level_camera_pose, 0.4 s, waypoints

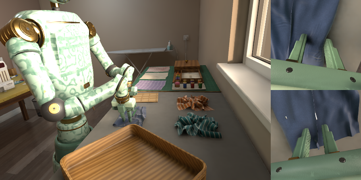R -78 431 800, 6 98 19, 96 0 -30, 24. L -82 423 934, -7 98 -20, -96 -1 29, 35. Base. Camera 454, -3 33 95, 100 8 0
R480608450506598519596500470024 L480606483493598480404499529035 B500500500

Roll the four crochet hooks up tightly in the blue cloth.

L479606484
